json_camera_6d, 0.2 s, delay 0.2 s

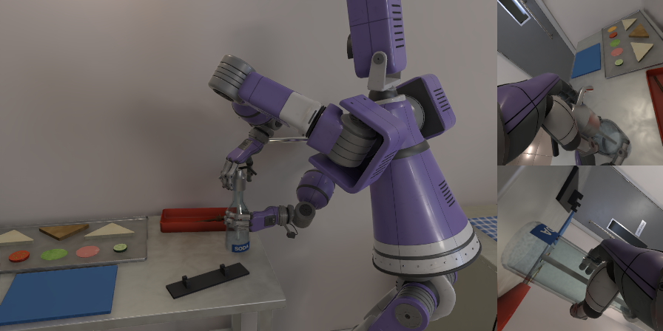R -46 166 1361, -87 -17 45, -49 26 -83, 63, tips 7 10 123, 18 88 125, 2 88 126, -15 84 122. L -33 48 1306, -4 93 36, 80 -18 57, 73, tips 18 -2 124, 20 -92 125, 4 -89 126, -13 -89 122. Base. Camera 1522, 2 -94 -35
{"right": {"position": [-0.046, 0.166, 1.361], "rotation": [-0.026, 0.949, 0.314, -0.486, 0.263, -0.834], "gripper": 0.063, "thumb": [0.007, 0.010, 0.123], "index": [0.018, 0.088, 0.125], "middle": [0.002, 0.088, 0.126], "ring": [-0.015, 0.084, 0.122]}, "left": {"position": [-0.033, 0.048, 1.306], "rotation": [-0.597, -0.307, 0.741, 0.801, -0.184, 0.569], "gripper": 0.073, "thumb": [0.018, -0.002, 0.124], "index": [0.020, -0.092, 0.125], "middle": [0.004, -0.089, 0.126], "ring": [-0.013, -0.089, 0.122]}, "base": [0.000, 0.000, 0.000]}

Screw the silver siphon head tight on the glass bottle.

{"right": {"position": [-0.042, 0.182, 1.365], "rotation": [0.009, 0.943, 0.334, -0.475, 0.298, -0.828], "gripper": 0.048, "thumb": [0.018, 0.056, 0.111], "index": [0.020, 0.061, 0.123], "middle": [0.004, 0.074, 0.123], "ring": [-0.012, 0.077, 0.121]}, "left": {"position": [-0.034, 0.015, 1.294], "rotation": [-0.604, -0.305, 0.736, 0.796, -0.190, 0.574], "gripper": 0.096, "thumb": [0.015, 0.012, 0.123], "index": [0.021, -0.105, 0.124], "middle": [0.004, -0.106, 0.126], "ring": [-0.013, -0.106, 0.122]}, "base": [0.000, 0.000, 0.000]}
